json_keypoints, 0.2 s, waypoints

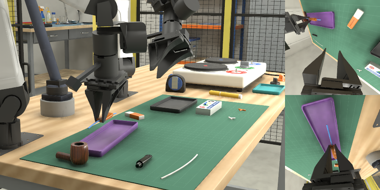R 246 -195 61, -7 19 -98, -100 -7 5, 15. L 288 56 139, 19 -65 -74, 21 76 -61, 39. Camera 713 -1070 322, -37 91 -21, 92 38 1
{"right": {"points": [254.3, -217.8, 178.9, 263.8, -194.0, 60.3, 228.9, -196.5, 62.2]}, "left": {"points": [265.7, 133.3, 228.0, 294.6, 78.1, 121.3, 282.4, 33.5, 157.2]}}

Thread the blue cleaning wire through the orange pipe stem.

{"right": {"points": [253.2, -219.0, 175.9, 261.8, -195.0, 57.5, 229.1, -197.9, 59.1]}, "left": {"points": [265.5, 133.4, 227.8, 294.5, 78.1, 121.2, 282.3, 33.5, 157.1]}}
